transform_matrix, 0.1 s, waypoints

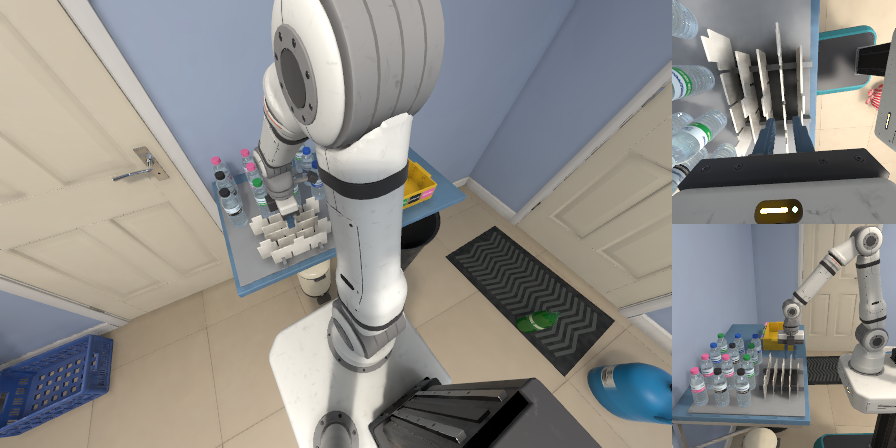R 421 24 156, 1 0 -100, -100 6 -1, 24. Base. Camera -12 113 692, 52 -30 -80, -50 -86 0
matrix: -0.058 -0.998 0.011 0.421 -0.998 0.058 0.003 0.024 -0.004 -0.011 -1.000 0.156; gripper: 0.024
base: 0.000 0.000 0.000

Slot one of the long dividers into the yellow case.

matrix: -0.055 -0.998 0.010 0.421 -0.998 0.055 0.003 0.014 -0.003 -0.010 -1.000 0.105
base: 0.000 0.000 0.001
